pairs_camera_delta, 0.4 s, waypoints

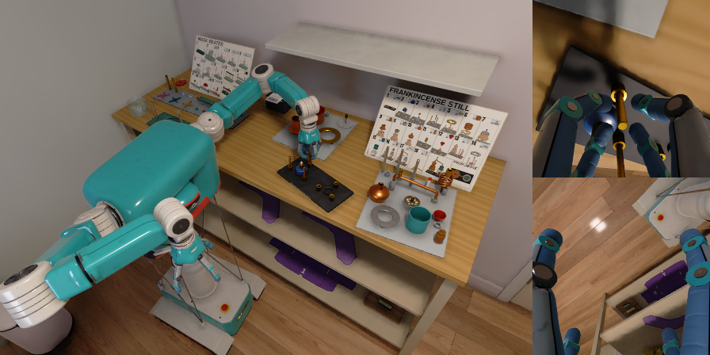R -191 241 876, 8 71 70, 48 -64 60, 126, tips 0 -73 123, 72 0 123, 0 72 123, -72 0 123. L 177 -94 1306, 14 74 66, 91 -36 21, 28, tips 0 22 123, 20 0 123, 0 -20 124, -20 0 123. Base. Camera 1798, -8 -71 -70

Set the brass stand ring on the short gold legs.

R: position x=+0 y=+0 z=+0 index index_x=+0 index_y=+0 index_z=+0 ring ring_x=+0 ring_y=+0 ring_z=+0 | L: position x=+5 y=-43 z=-18 rotation rx=+0.3 ry=-0.5 rz=+0.3 grip=+31 thumb thumb_x=+0 thumb_y=+15 thumb_z=+0 index index_x=+17 index_y=+0 index_z=+0 middle middle_x=+0 middle_y=-16 middle_z=+0 ring ring_x=-16 ring_y=+0 ring_z=+0 | base forward=+0 left=+0 turn_left=+0.0
